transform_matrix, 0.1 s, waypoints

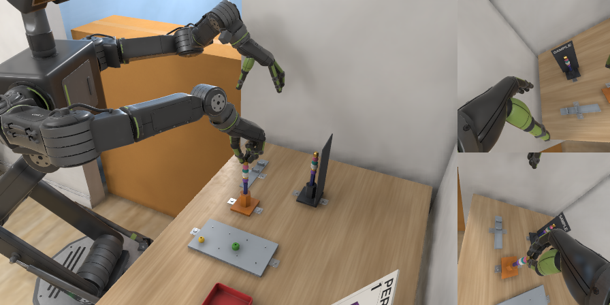R 582 -113 946, 0 0 -100, 82 58 0, 3, tips 15 38 124, 24 56 125, 6 56 125, -10 40 66, -21 39 60. L 597 107 1046, 0 0 -100, -100 0 0, 96, tips 15 12 123, 21 -106 124, 4 -106 125, -13 -107 122, -28 -104 102. Base. Camera 660 -936 1515, -12 82 -56, 99 14 -1
right matrix: -0.577 0.817 0.002 0.582 0.817 0.577 0.000 -0.113 -0.001 0.002 -1.000 0.946; gripper: 0.003; thumb: 0.015 0.038 0.124; index: 0.024 0.056 0.125; middle: 0.006 0.056 0.125; ring: -0.010 0.040 0.066; little: -0.021 0.039 0.060
left matrix: 0.001 -1.000 -0.002 0.597 -1.000 -0.001 0.001 0.107 -0.001 0.002 -1.000 1.046; gripper: 0.096; thumb: 0.015 0.012 0.123; index: 0.021 -0.106 0.124; middle: 0.004 -0.106 0.125; ring: -0.013 -0.107 0.122; little: -0.028 -0.104 0.102
base: 0.000 0.000 0.000

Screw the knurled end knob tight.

right matrix: 0.000 1.000 0.007 0.582 1.000 0.000 -0.005 -0.115 -0.005 0.007 -1.000 0.943; gripper: 0.002; index: 0.024 0.055 0.125; middle: 0.006 0.055 0.125
left matrix: 0.001 -1.000 -0.001 0.597 -1.000 -0.001 0.001 0.108 -0.001 0.001 -1.000 1.046
